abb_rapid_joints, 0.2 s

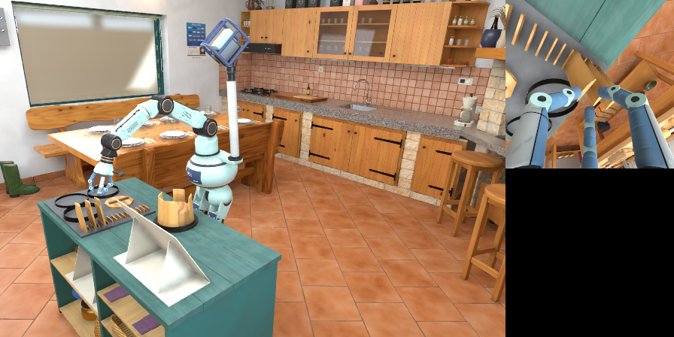R joints -8 51 65 -4 39 3, 721 91 188, 36 1 -93, 93 13 35, 31, tips 0 -23 147, 20 11 147, -20 12 146. Torso joints 311. Base. Camera 1349 1705 897, -69 -65 -34, -69 72 3
MoveAbsJ [-7.8,51.1,64.5,-4.2,38.6,3.0], vmax, fine, tool0;
g_MoveTo 30.7;
Set_thumb [0.0,-23.4,146.6];
Set_index [20.0,11.5,146.6];
Set_middle [-20.5,11.6,146.4];
Set_torso [311.3];
Set_base [0.0,0.0,0.0];

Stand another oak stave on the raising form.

MoveAbsJ [-7.3,52.4,62.4,-4.9,39.2,9.7], vmax, fine, tool0;
g_MoveTo 30.8;
Set_thumb [0.0,-23.5,146.6];
Set_index [19.6,11.8,146.6];
Set_middle [-20.6,11.6,146.3];
Set_base [-0.2,0.0,0.0];
